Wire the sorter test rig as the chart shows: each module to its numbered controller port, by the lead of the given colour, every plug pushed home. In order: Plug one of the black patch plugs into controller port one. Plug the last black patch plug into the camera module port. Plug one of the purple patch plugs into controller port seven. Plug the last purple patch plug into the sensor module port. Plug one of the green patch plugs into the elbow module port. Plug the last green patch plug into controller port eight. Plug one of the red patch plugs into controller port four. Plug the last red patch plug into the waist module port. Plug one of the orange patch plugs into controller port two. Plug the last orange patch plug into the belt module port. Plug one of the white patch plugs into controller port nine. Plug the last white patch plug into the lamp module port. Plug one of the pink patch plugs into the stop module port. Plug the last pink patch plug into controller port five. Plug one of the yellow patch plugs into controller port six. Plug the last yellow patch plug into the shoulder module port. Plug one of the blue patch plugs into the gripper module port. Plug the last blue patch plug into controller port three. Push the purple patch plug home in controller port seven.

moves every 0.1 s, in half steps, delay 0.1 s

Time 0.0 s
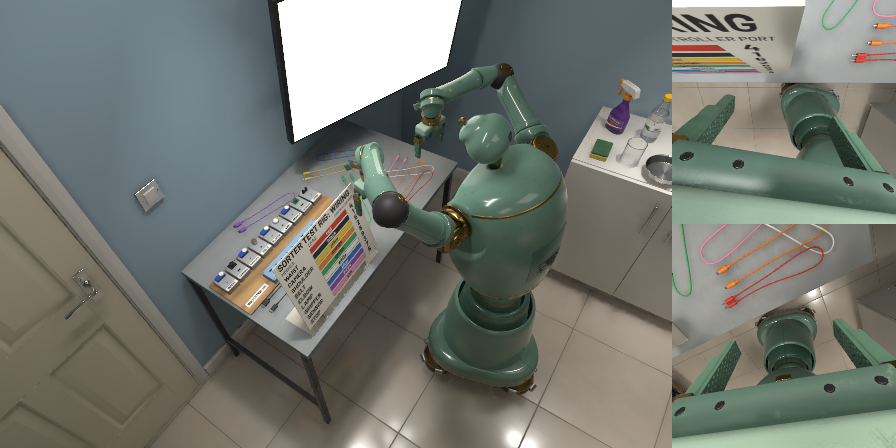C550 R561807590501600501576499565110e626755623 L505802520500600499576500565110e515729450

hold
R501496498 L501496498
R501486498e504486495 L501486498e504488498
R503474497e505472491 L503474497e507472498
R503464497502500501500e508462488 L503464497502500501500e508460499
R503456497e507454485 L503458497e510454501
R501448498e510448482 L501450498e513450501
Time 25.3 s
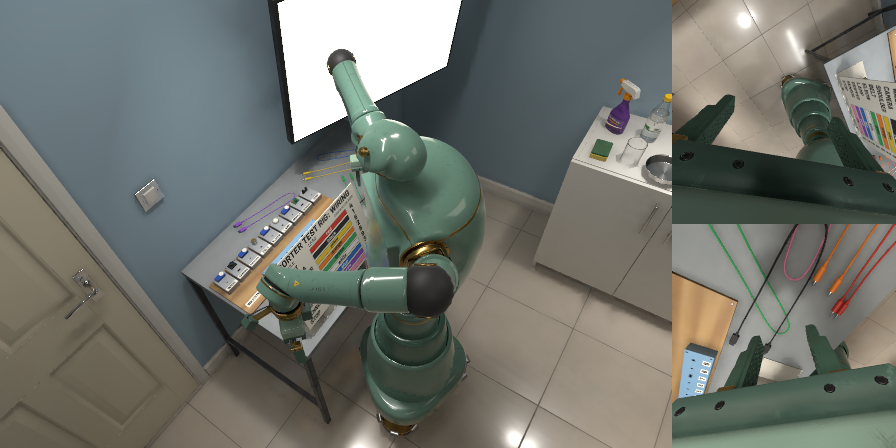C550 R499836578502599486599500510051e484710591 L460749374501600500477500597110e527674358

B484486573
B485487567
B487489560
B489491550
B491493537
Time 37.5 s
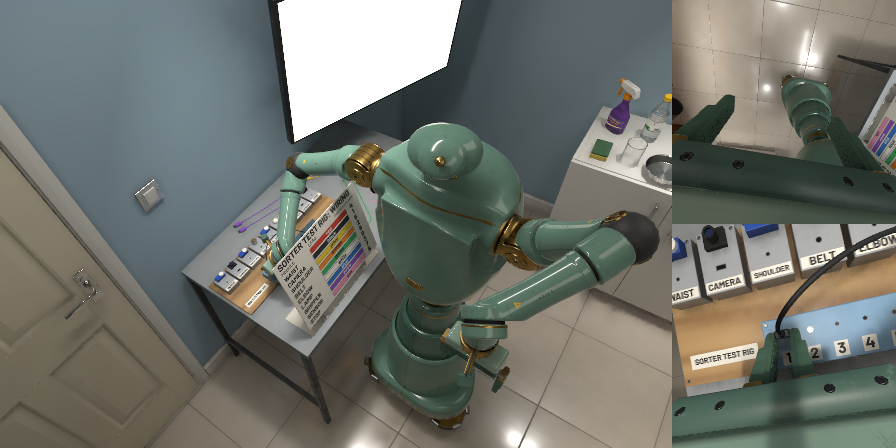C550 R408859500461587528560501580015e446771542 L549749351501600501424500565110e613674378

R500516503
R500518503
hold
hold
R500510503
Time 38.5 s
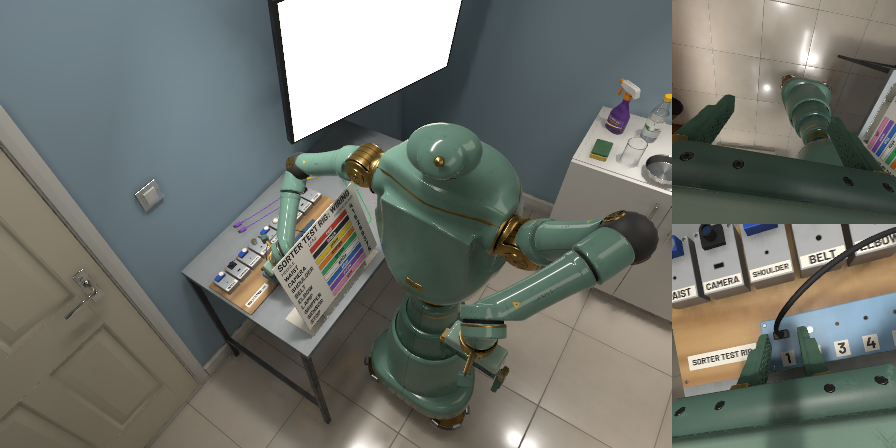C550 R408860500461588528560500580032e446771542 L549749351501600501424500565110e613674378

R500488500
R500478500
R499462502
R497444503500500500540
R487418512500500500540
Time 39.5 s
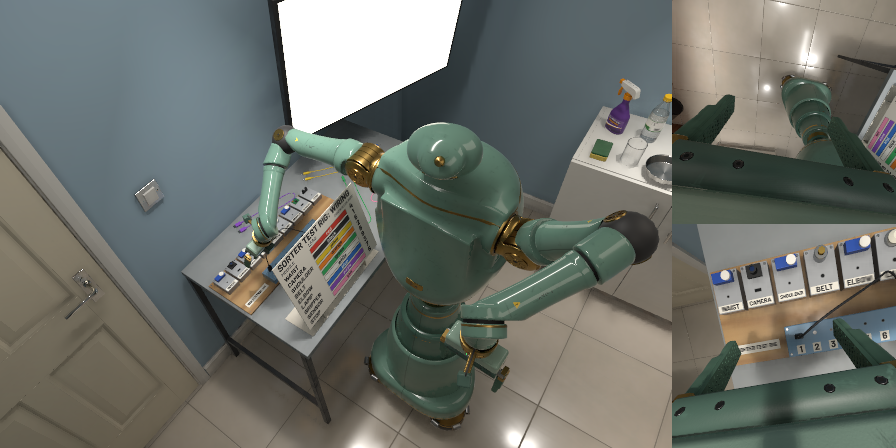C550 R401831498469593520557501582110e439745546 L549749351501600501424500565110e613674378

R498498499
hold
hold
B495497500
B487491500
B480485500
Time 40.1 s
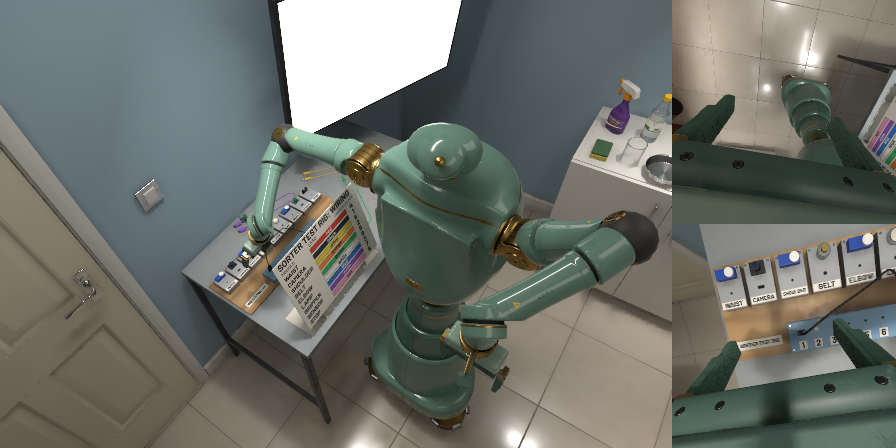C550 R401831497471594520557500582110e439744547 L549749351501600501424500565110e613674379

B473481500
B468478500
B467476500
B469477500
B472480500
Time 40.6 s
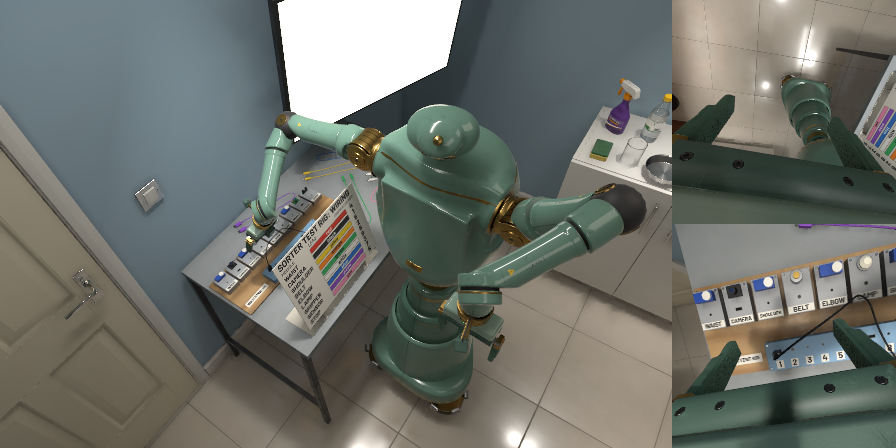C550 R402831513471594519557500582110e440744564 L550749368501600501424500565110e614674396

B478484500
B486490500
hold
hold
hold
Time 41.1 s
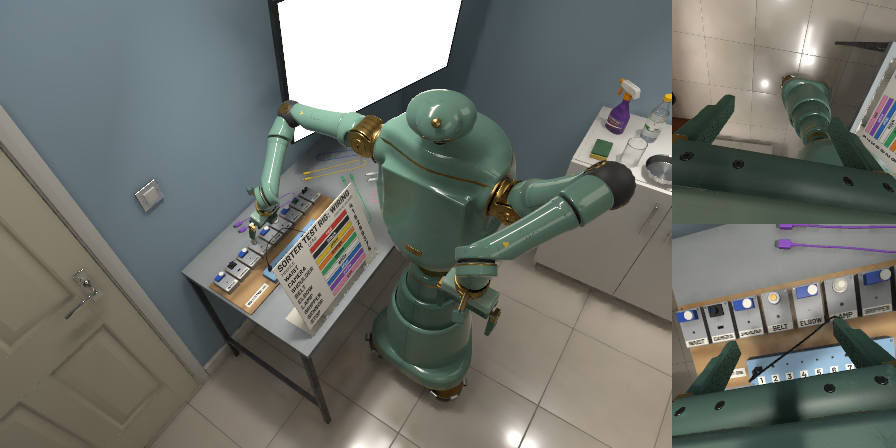C550 R403831528471594519557501582110e441744576 L551749382501600500424500565110e615674408

hold
hold
R508498448489488482500
R520498398479476466500
R548500393476468455500
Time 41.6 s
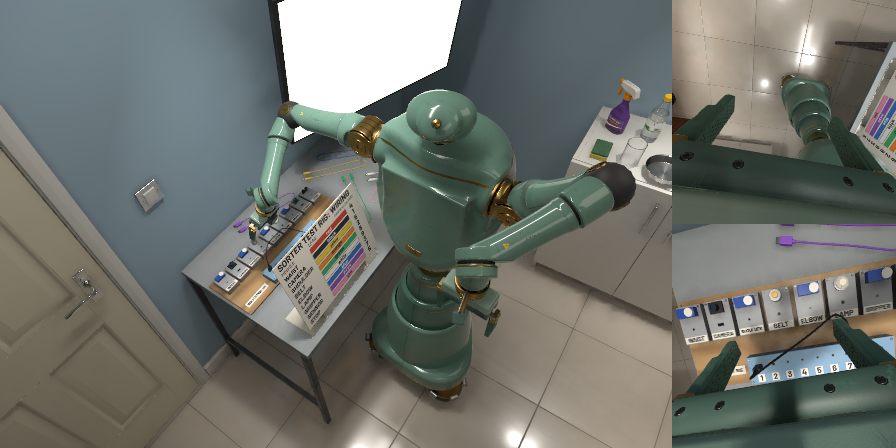C550 R404831527472594519556500583110e441747576 L551749382501600500424500565110e615674408

R574502421478462452500
R593502469483458453500
R603500513486456456500
R605500535490452454500
R602498541495450454500
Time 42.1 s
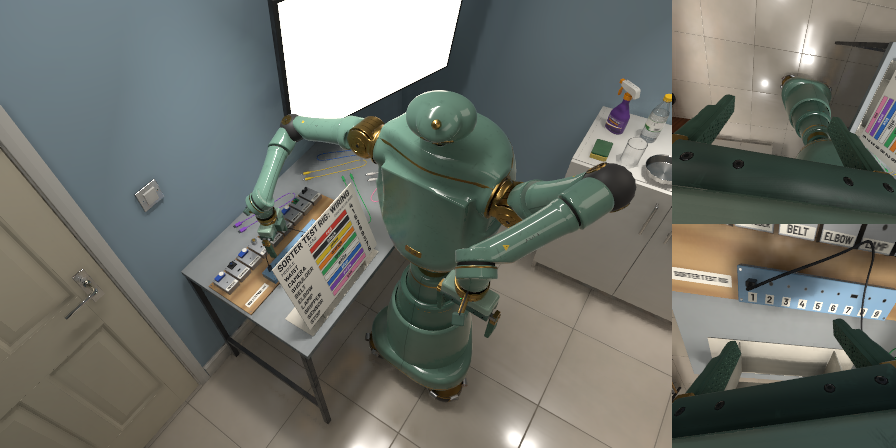C550 R423831508515599497522500598110e441754574 L551749382501600501424500565110e615674408

R604498548500450455500
R604498554503450457500
R599498554507456464500
R587498546508464473500
R569500536506480484500
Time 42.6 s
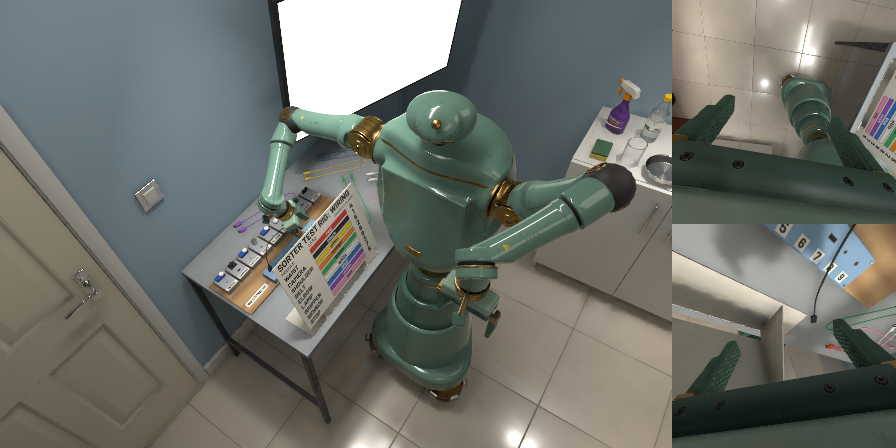C550 R447831519547588508481501598110e442749576 L551749381501600501424500565110e615674408

R550500528504492493500
R528500516
hold
hold
hold
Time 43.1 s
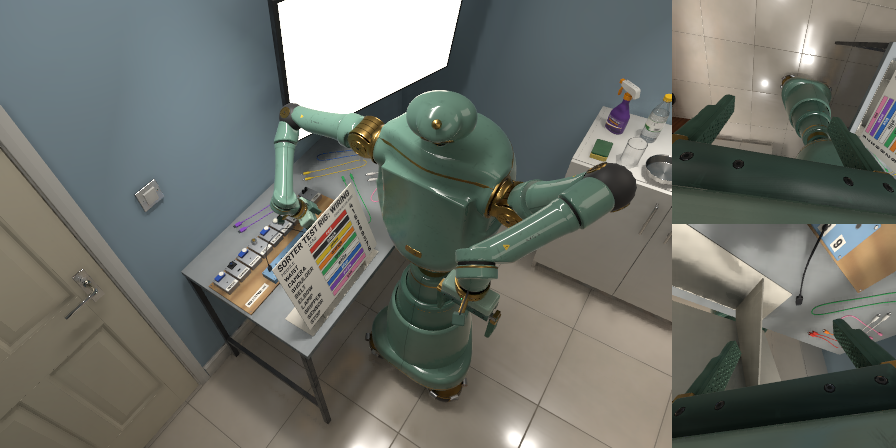C550 R461830526554582518468501595110e442747577 L551749382501600501424500565110e615674408

B501500496
R502498501 B505501483
B511502465
B516503450
B519503440
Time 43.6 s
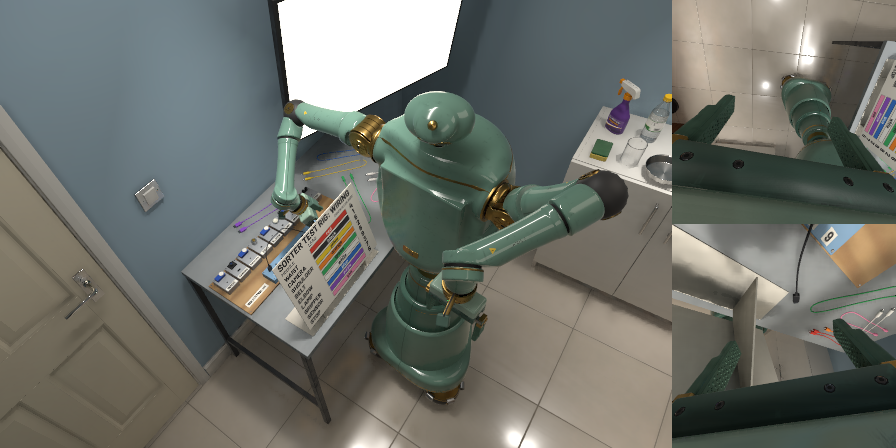C550 R462830529555582515473500596110e445747581 L544749380500600500427500569110e610674403

B520504436
B519504439
B516503448
B512502462
B506501480
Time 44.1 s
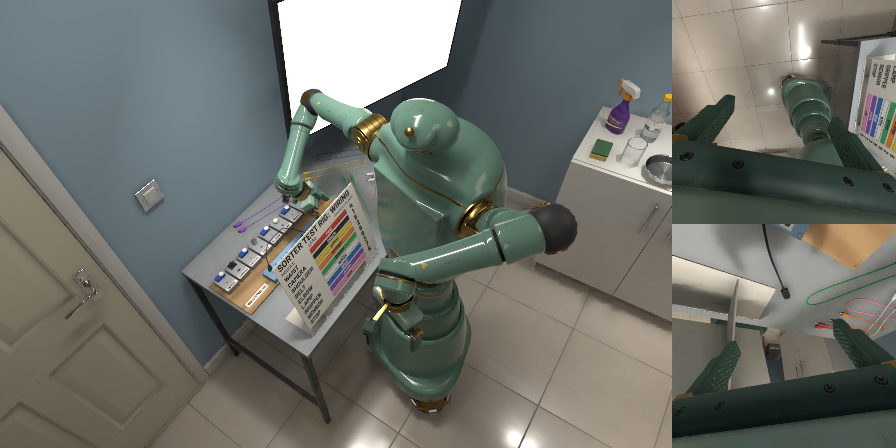C550 R465830541557582502496500600110e459746595 L511749377501600500445500583110e582674386

hold
hold
hold
hold
R482510487500502497460
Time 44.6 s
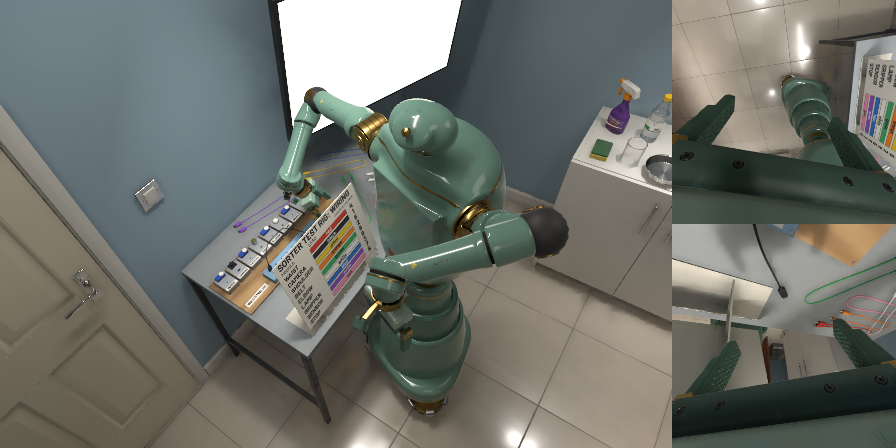C550 R465830542557582501498500600110e462746597 L508749378501600500447500585110e577674384

R464520471500504494460
R443532456499508492460
R435536446499510489489
R466528457499512486500
R510512482500512484500
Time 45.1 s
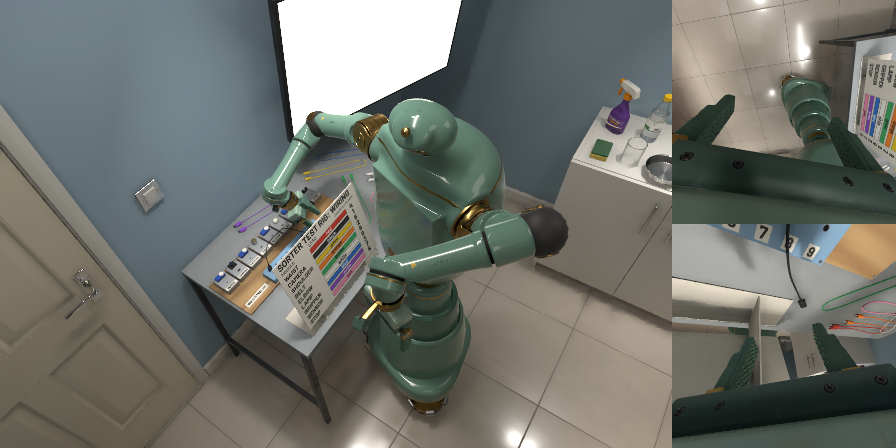C550 R455836534562578497503501600066e461766589 L508749378501600500447500585110e577674384

R558492519500514484500
R590476543499516483500
R601472551497514482500
R600484550497514482500
R581524541496514483500
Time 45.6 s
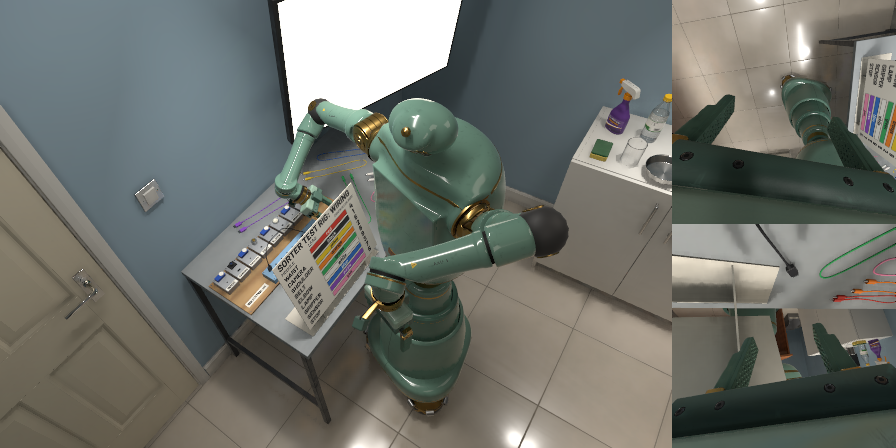C550 R470834539573568488516500599066e464758595 L508749378501600500447500585110e577674384

R556566530498512485500
R530582518498508487500
R512580508497506492500e535586488
R503566500498504496500e527572484
R501550498
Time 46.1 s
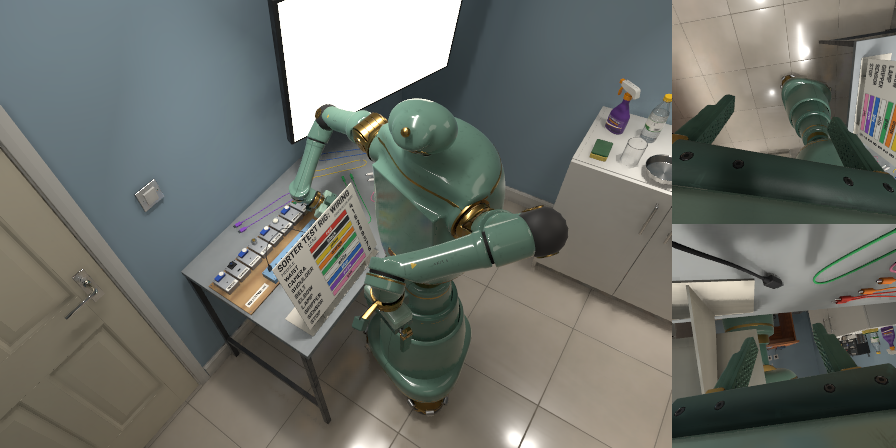C550 R483851545579557479526500597066e470765596 L508749378501600500447500585110e577674384

R500526500
R500508500
hold
hold
R506508500500500500464
R510518498
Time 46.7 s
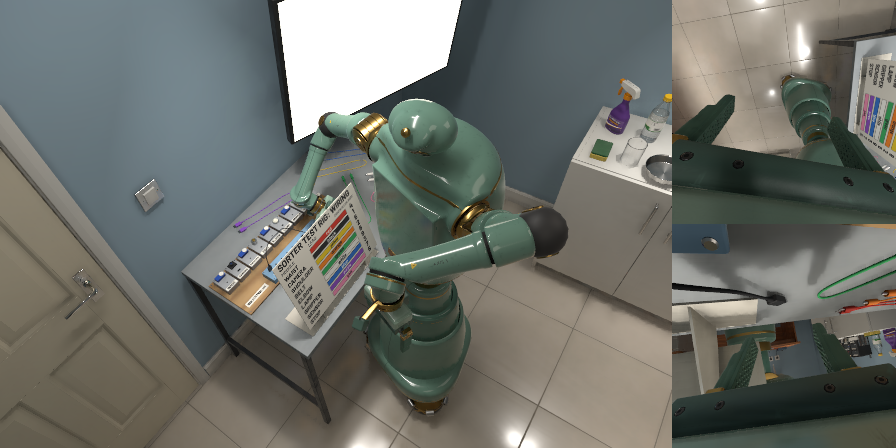C550 R483856545579557479526500597066e472772594 L508749378501600500447500585110e577674384

R513522498
R513524498502500501500
R513526498
R513526498
R510522498
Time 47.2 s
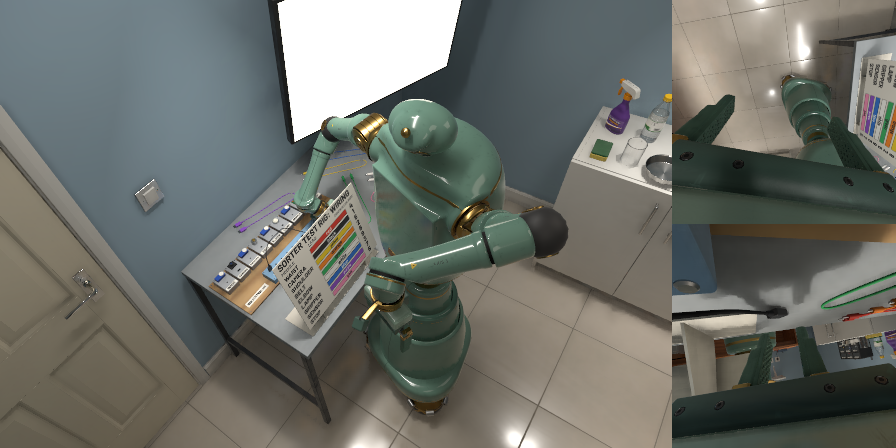C550 R486862544579557479526500597030e475776592 L508749378501600500447500585110e577674384

R506520500
R503518500
R503516500
R503514500
R500512500
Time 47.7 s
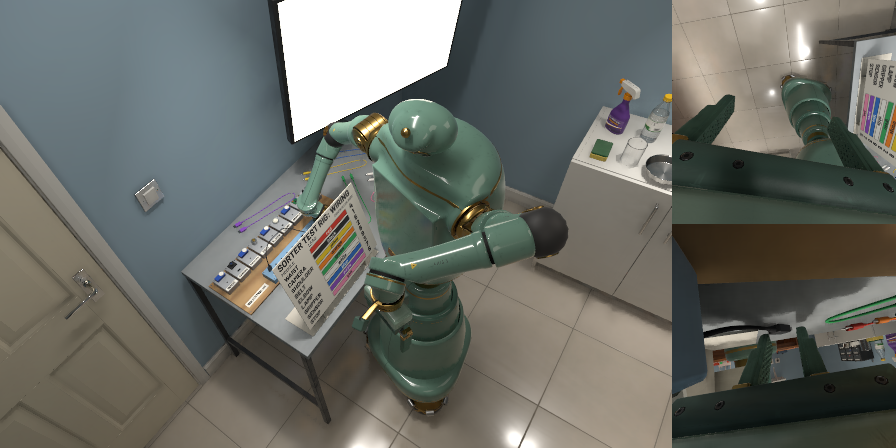C550 R487867544579557479526499597030e476781590 L508749378501600500447500585110e577674384

R499508502
hold
hold
hold
R500504500500500503470
hold
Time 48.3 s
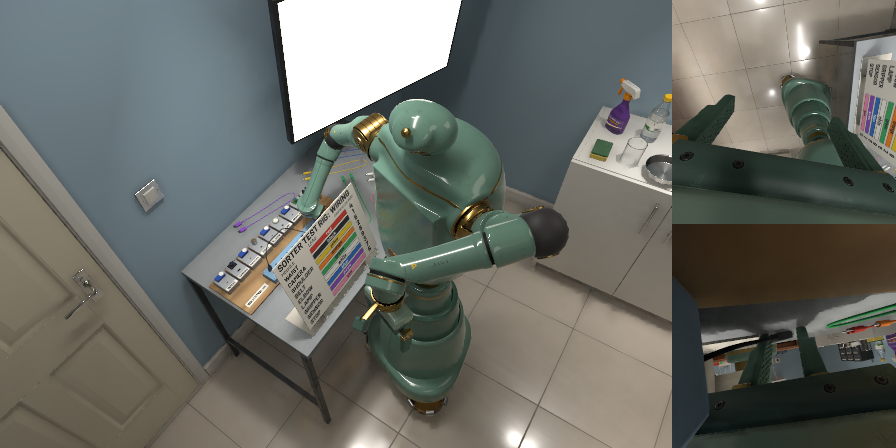C550 R487869544580557479526500597030e476782589 L508749378501600500447500585110e577674384

hold
hold
hold
hold
R499476502
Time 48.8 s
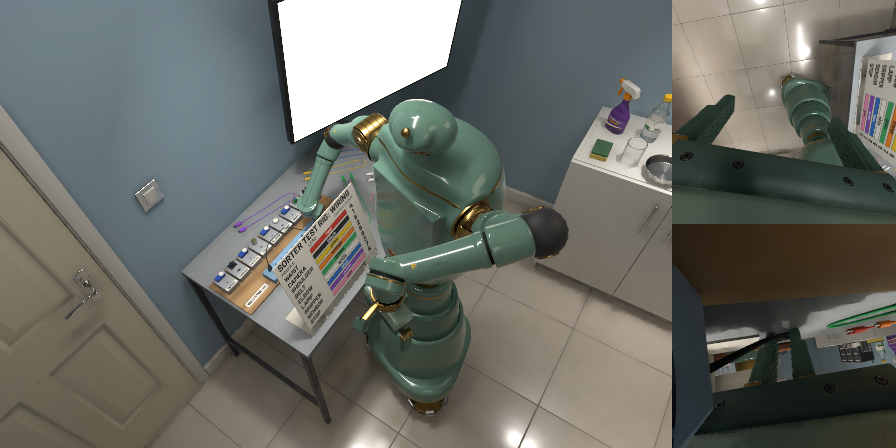C550 R487869544579557479526500597015e476782589 L508749378501600500447500585110e577674384

R494444500
R489410501500504500500
R484386500500508497500
R478378494500510497500
R468384485498510499500
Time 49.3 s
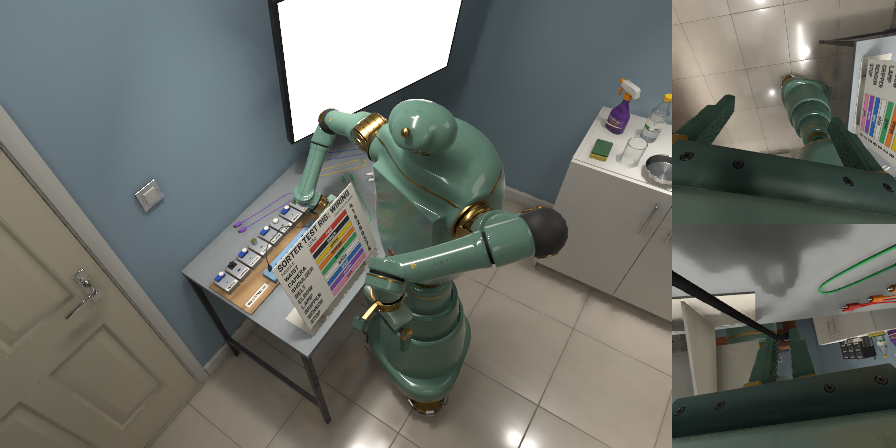C550 R485852544578559477528500596015e471766597 L508749378501600500447500585110e577674384

R444408467500512500500
R418436448502514501500
R403466434502514504500
R397488429502512507500
R394498427504512511500
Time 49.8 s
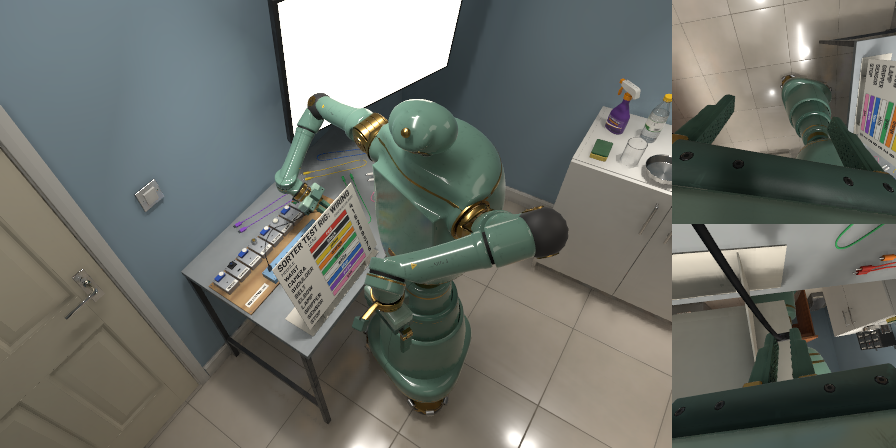C550 R468831534574561470538499592015e464755596 L508749378501600500447500585110e577674384

R393500425505512515500
R394500427507512519500
R393500428510512522500e464546432
R390502428515512526500e459538425
R390502428516512530500e456526419
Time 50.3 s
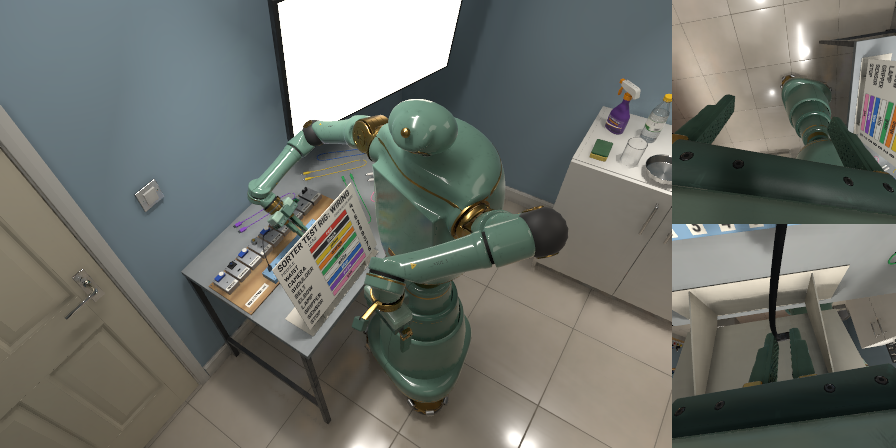C550 R440831515562571467548500588015e457772581 L508749378501600500447500585110e577674384

R389502430518510534500e456516417
R389502433523508538500e455508411
R389502433526508541500e458504405
R386500433527508545500
R385500434530506548500
